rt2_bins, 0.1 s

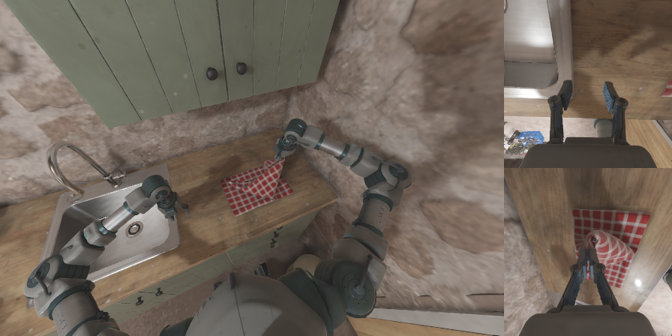R 528 -324 1094, 31 3 -95, -94 -13 -31, 2. L 452 165 994, 0 -1 -100, 7 -100 1, 54. Base. Head -20 52. Camera 74 -27 1684, 58 -21 -79, -34 -94 0

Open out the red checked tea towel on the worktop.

0 125 116 133 119 125 153 254 136 119 126 130 129 127 119 128 128 128 128 128
